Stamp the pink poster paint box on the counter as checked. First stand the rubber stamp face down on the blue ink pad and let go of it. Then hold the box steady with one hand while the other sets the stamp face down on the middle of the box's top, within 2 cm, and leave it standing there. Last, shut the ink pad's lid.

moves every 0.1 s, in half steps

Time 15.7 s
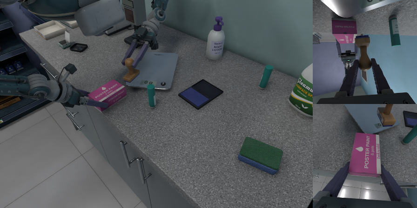C544 R438636399548572550572500431074e375557344 L465606411452535419586500449033e507554504

L394498463500534500500
L403506465500528500500
L428520475500520500500
L452530484500512500500
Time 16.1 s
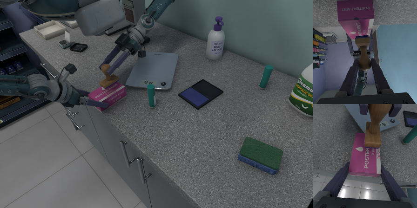C544 R438636399548572550572500431074e375557344 L446608404438535430575500433033e511560487

L476534494
L489530499
L496522501
L500514500500500500523
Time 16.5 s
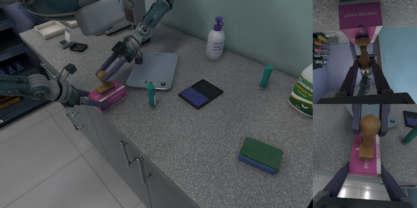C544 R438636399548572550572500431074e375557344 L443614404436535431573500432033e509565485

hold
L502504499
hold
hold
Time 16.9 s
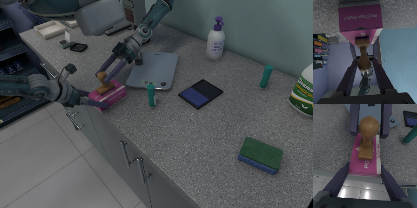C544 R438636399548572550572500431074e375557344 L443614404436535432573500432046e509566485

hold
hold
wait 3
L506494507
L515488515
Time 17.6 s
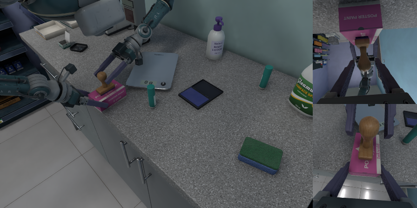C544 R438636399548572550572500431074e375557344 L443614404436535432573500432056e509565485

L526478526
R500500500500500500510 L535470536502500499466
L547470541501500498500
L557480540505502495500
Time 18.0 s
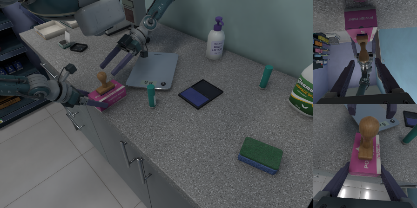C544 R438636399548572550572500431074e375556344 L450609410436536432573500432056e511557492

L572502534508504492500
R500500500 L587526527513504486500
L600542522516504483500
L605548520519504480500
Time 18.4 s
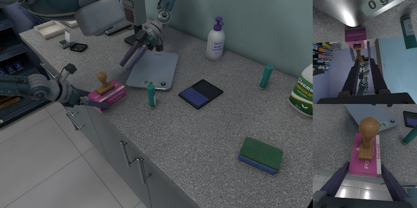C544 R438635399548572550572500431080e375556344 L466612416438546436572499430022e514547494

R498496499 L611546517521506478500e513470480
R494488493 L613540516522506475500e508480485
R488474487 L616536515522506475500e506488486
R479460479 L616532515522504475500e508494477
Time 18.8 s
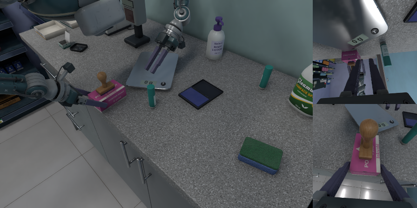C544 R437633398548572550572500431080e374554343 L488620420445564446569498427022e516543491

R473448472 L618528514524506475500e508496471
R470444467 L616524513524506475500e510492462
R475452463 L605522510521504478500e509498458
R483462463 L590520508517504481500e506502461
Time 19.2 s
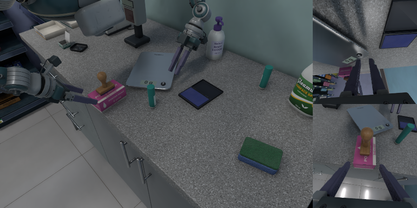C544 R432623391548573549572500430080e369540343 L511625422454579459566499425022e518542484

R488468458 L584518510517504481500
R491470440 L590520510519504478500
R497472424 L597520512519504478500
R501478431 L581516508515504481500
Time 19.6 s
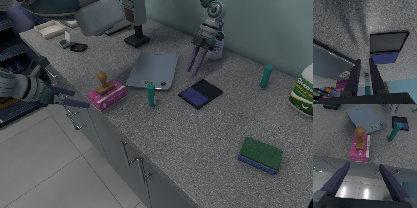C544 R430617380548573549572500430080e365532345 L528629425465589471563500423022e518543475

R503486451 L555512505511504487500
R501494473502500499500 L530508502506502492500
L511504501503500497500
hold
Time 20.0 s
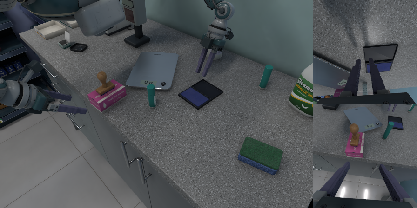C544 R430615373548572550572500431080e364531346 L536630425469592476562500422022e518545469

hold
L500508500
L501516502
L500526500
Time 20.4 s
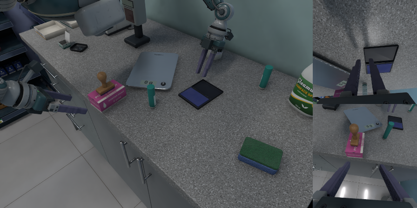C544 R430615373548572550572500431080e364531346 L536632425470592476562500422022e517546469

L500532500
L500532500
L500526500
L502518499
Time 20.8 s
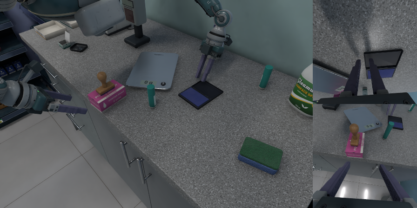C544 R430615373548572550572500431080e364531346 L536638425469592476562500422022e516552466

L502512499
hold
L500502500
hold
L500500500500500500478
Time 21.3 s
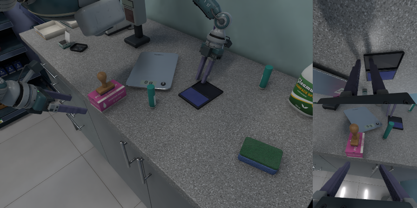C544 R430615373548572550572500431080e364531346 L536639425470592476562500422022e515553464

hold
hold
hold
hold
hold
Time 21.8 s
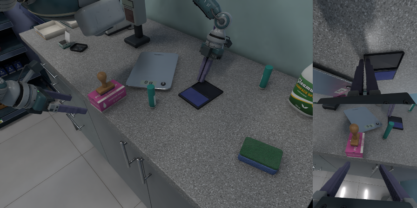C544 R430615373548572550572500431080e364531346 L536639425470592476562500422003e515553464

hold
hold
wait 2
L502496501506502492500
L502492501514504484500
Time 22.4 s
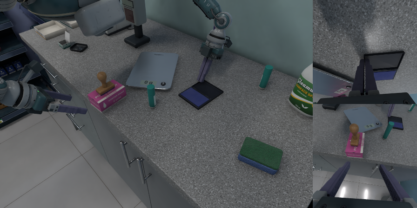C544 R430615373548572550572500431080e364531346 L536639425471593477562500422002e515552465

L503484503523508471500e517444516
L502478501527510463500e514440504
L502474499529512456500e509442493
L499476498529514456500e503452472
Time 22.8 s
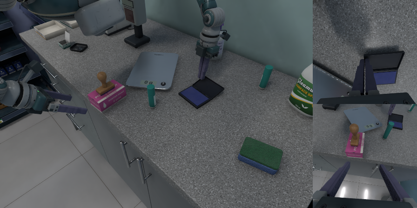C544 R430615373548572550572500430080e364531346 L537635426493600495557500418002e518541466

L498478499531514456500e496464464
L498478499529512454500e493480460
L495480497528510453500e489500455
L495482495526510453500e486510456
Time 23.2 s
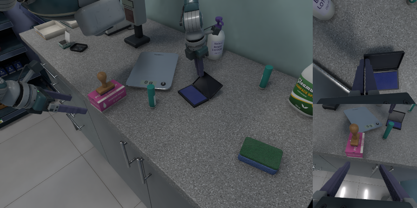C544 R430615373548572550572500431080e364531346 L536631426524596514550500413002e517536458

L493484496526512451500e482526451
L491486496524512452500e478538452
L488488495524512452500e472552452
L488488495523512450500e464560454
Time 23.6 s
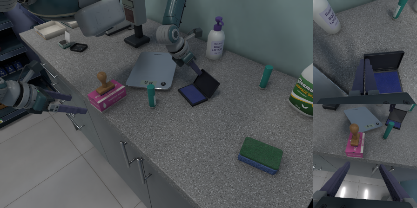C544 R430615373548572550572500431080e364531346 L534628425555580526543500410002e513543449

L486492496521512450500e456570456
L485494498521512448500e447578461
L483496499519512449500
L483496499519512451500
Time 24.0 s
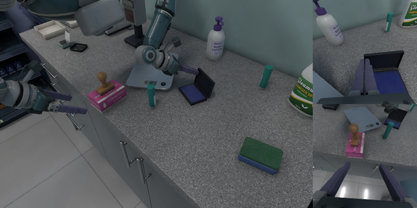C544 R430615373548572550572500431080e364531346 L531627424580552530535500406002e503557441

L487498497515510458500
L489498499510506470540
L494500500506504484540
L498500501502502493540
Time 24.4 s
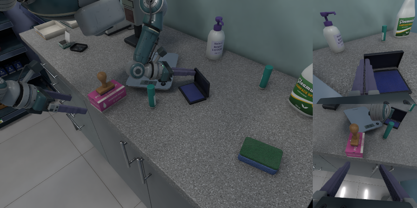C544 R430615373548572550572500431080e364531346 L529626423591531529530500405002e493565437

L500500500500500500540
L500500500501500502540
L500500500501500502540
L500502500500500500534
